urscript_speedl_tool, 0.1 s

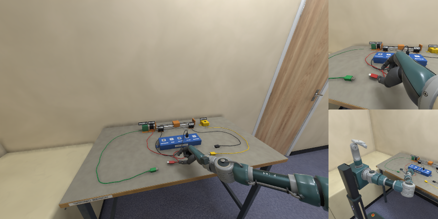R 84 467 442, -71 67 22, -5 -36 93, 13, tips 15 27 124, 15 66 126, 6 44 74, -10 40 66, -21 39 60. Base. Head -17 23. Camera 528, 0 39 92, 100 0 0

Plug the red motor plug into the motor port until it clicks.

speedl(in_tool([0.008, 0.008, 0.062, 0.00, 0.00, 0.00]), a=5)
rq_move(221)
set_thumb([0.000, 0.000, 0.000])
set_index([0.000, 0.000, 0.000])
set_middle([0.000, 0.000, 0.000])
set_ring([0.000, 0.000, 0.000])
set_little([0.000, 0.000, 0.000])
set_base([0.000, 0.000, 0.00])
set_head([0.00, 0.00])
